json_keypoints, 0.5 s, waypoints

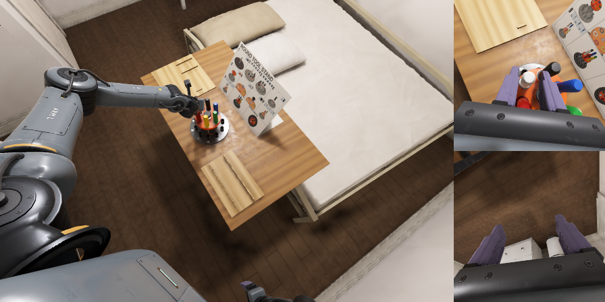R 63 -173 171, -20 15 -97, -60 -80 0, 80. L 560 493 217, 52 37 -77, 58 -82 0, 34. Base. Camera 204 34 1014, 29 22 -93, 61 -79 0
{"right": {"points": [86.9, -191.4, 287.3, 92.9, -133.2, 171.3, 33.3, -213.5, 171.0]}, "left": {"points": [497.7, 447.8, 309.1, 575.9, 470.8, 217.1, 544.8, 514.6, 217.3]}, "base": [0.0, 0.0, 0.000]}

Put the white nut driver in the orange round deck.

{"left": {"points": [461.2, 416.3, 397.6, 541.6, 419.0, 297.9, 489.1, 491.8, 298.0]}, "base": [0.3, 0.1, 0.000]}
